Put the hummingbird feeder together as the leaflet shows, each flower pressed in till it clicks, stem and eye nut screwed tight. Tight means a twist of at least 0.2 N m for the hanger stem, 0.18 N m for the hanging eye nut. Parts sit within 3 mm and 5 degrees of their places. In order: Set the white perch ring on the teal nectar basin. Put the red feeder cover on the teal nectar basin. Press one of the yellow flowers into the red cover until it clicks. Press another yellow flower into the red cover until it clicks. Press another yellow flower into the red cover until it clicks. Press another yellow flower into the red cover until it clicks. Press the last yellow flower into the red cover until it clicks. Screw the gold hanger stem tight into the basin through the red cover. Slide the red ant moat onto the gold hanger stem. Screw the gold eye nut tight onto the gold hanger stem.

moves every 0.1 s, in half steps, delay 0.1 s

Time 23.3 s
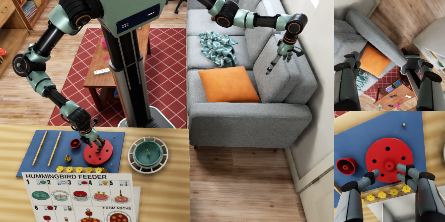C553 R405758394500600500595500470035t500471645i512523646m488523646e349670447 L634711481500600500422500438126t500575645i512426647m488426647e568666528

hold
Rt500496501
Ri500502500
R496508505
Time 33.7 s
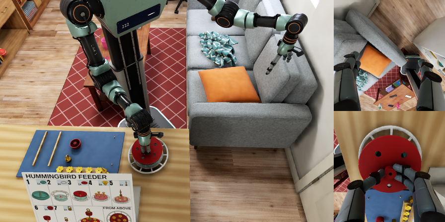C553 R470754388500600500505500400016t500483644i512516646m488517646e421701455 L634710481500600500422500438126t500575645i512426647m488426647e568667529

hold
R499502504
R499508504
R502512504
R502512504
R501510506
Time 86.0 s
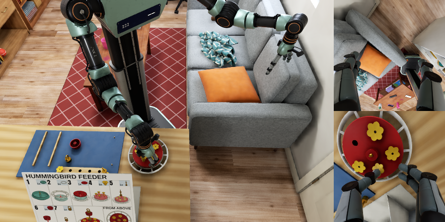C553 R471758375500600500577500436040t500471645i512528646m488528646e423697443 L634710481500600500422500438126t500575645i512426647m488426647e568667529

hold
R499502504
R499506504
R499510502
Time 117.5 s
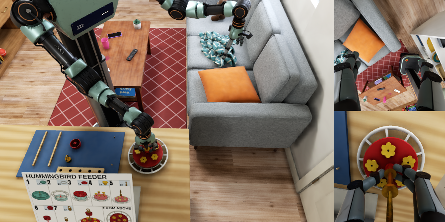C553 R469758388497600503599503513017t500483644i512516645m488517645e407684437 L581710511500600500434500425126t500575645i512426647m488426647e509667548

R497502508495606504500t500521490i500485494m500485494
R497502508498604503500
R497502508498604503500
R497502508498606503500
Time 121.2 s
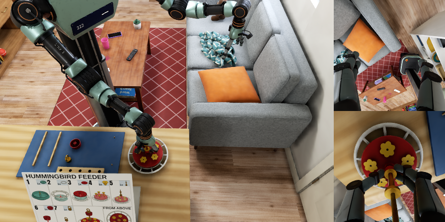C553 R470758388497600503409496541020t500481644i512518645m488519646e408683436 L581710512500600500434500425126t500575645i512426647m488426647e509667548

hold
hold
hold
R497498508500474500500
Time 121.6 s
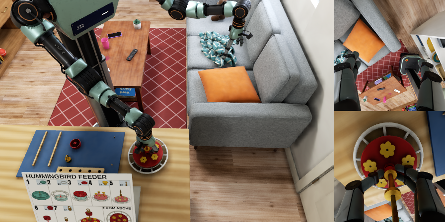C553 R470759388497600503409496542023t500480644i512520645m488521646e408683436 L581710511500600500433500425126t500575645i512426647m488426647e509667548

R497498508501432498500
R496498509502404497500
R496498509504396495500
R496498509504394495500
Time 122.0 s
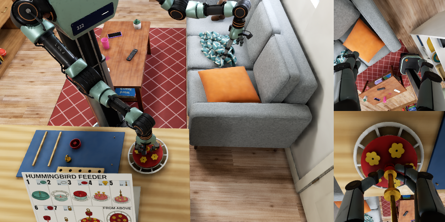C553 R470759388497600503401497490024t500480644i512520645m488521646e408683436 L581710511500600500433500425126t500575645i512426647m488426647e509667548

R494498508502396497500
R494498508502396497500
R496498509502394497500
R495498506502394497500
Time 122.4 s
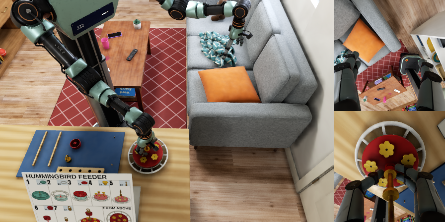C553 R470759388497600503436500423024t500480644i512520645m488521646e408683437 L581710511500600500434500425126t500575645i512426647m488426647e509667548

R495498506502394497500
R495498506502396497500
R495498506502394497500
R495498506504394498500
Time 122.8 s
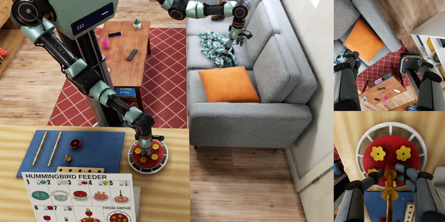C553 R470758389497600503509503400024t500480644i512520645m488521646e408684437 L581710511500600500434500425126t500575645i512426647m488426647e509667548

R494498505504394498500
R494498505502394497500
R495498506502396497500
R495498506504396498500
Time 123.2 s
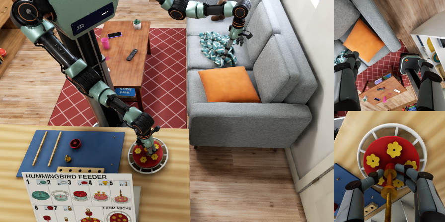C553 R469758388497600503577504436024t500480644i512520645m488521646e407684438 L581710511500600500433500425126t500575645i512426647m488426647e509667548

R496498505504396498500
R495498504504394495500
R495498504504396495500
R496498505502396497500
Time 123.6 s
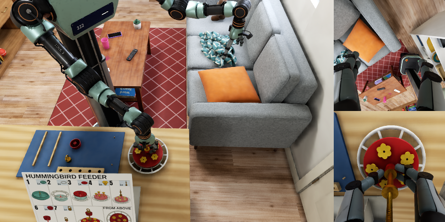C553 R469758388497600503600503509024t500480644i512520645m488521646e407684437 L581710511500600500433500425126t500575645i512426647m488426647e509667548

R498498503502396497500
R498498503502394497500
R496498505502394497500i500501500
R498498506502394497500t500499500
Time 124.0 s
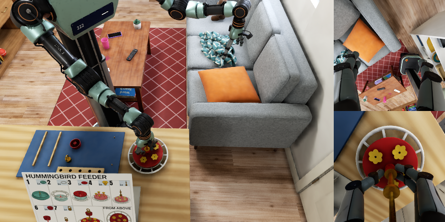C553 R469758388497600503565499576024t500480644i512520645m488521646e407684437 L581710511500600500433500425126t500575645i512426647m488426647e509667548

R498498506502394497500
R499498504502394497500m500501500
R498498506502394497500t500498501i500501501
R498498506502396497500t500498501
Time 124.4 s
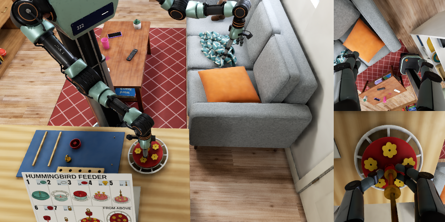C553 R470758387497600503492497600025t500479644i512521645m488521646e408683437 L581710511500600500433500425126t500575645i512426647m488426647e509667548

R497498508502394497500t500497501i500501501
R499496509501422498500m500501501
R497498508500464500500i500501500
R498498506500492500500
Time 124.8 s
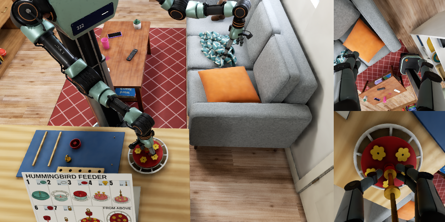C553 R470758388497600503434496575029t500476645i512522647m488523647e408683437 L581710511500600500434500425126t500575645i512426647m488426647e509667548

hold
R495498506i500499500m500498499
Rt500504500i500495500m500494499
R495498506500502500500m500495500
R495498506500504500500i500495500m500496500
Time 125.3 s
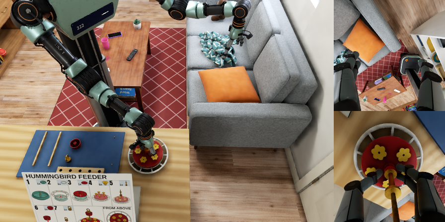C553 R470758387497600503433496574028t500477645i512522646m488521646e408683436 L581710511500600500434500425126t500575645i512426647m488426647e509667548

Rt500499500i500499500m500501500
R495498506497530500500t500506498i500495498m500495498
R495498506496570502500t500513495i500490496m500489496
R495498506496596502500t500513495
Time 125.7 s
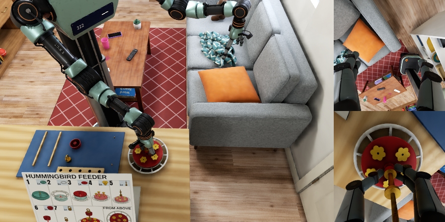C553 R470758387497600503441496581022t500480645i512518646m488519646e408683436 L581710511500600500434500425126t500575645i512426647m488426647e509667548

R495498506498604503500t500514495i500490497m500488496
R495498506498606503500t500515494i500489496m500487495
R495498506495606504500t500517493i500488496m500485495
R495498506495604504500t500518492i500487495m500484494
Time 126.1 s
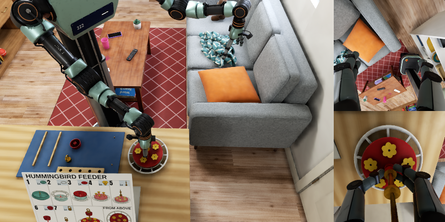C553 R469758388497600504512497599018t500482644i512516646m488518646e408683436 L581710511500600500433500425126t500575645i512426647m488426647e509667548

R495498506496606502500t500519492i500486495m500483494
R495498506496606502500
R495498506496604505500
R495498506496606505500t500520491i500485494
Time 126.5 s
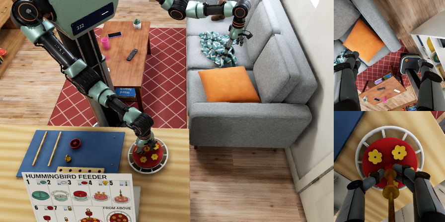C553 R469758388497600503578500562017t500482644i512516646m488518646e407684437 L581710511500600500434500425126t500575645i512426647m488426647e509667548

R495498506495604504500m500482493
R497498508495604504500m500483494
R497498508496606502500t500519491i500486495
R497498508498606503500
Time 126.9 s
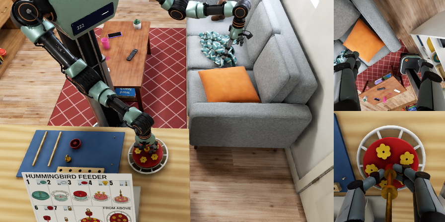C553 R469758388497600503599503489017t500482644i512515645m488517646e407684438 L581710511500600500434500425126t500575645i512426647m488426647e509667548

R497498508498604503500
R497498508496604505500t500519492i500487496m500484495
R497498508496604505500
R497498508498604503500
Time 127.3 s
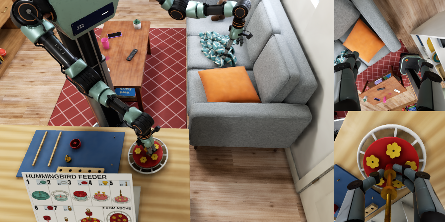C553 R470758388497600503562504422017t500482644i512515645m488517646e407684438 L581710511500600500433500425126t500575645i512426647m488426647e509667548

R497498508498606503500t500518492i500488496m500485495
R497500508498604503500t500517493i500489496m500486495
R497500508496604505500t500516493i500490496m500487495
R497498508496606505500t500515494i500491497
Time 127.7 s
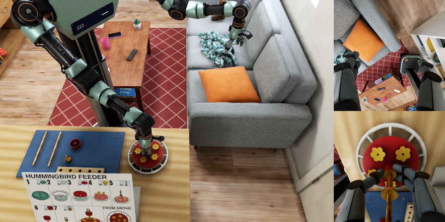C553 R470758388497600503489503401017t500482645i512515646m488517646e408684437 L581710511500600500433500425126t500575645i512426647m488426647e509667548

R497500508498604503500m500488496
R495500506496604502500t500514494
R495498506496604502500
R495500506498604503500
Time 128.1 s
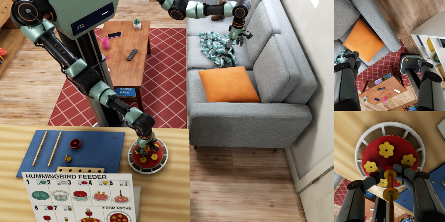C553 R470758388497600503421499438018t500482645i512516646m488518646e408683437 L581710511500600500433500425126t500575645i512426647m488426647e509667548

R495500506498604503500
R495498506498604503500
R495500506496602502500
R495500506496578502500
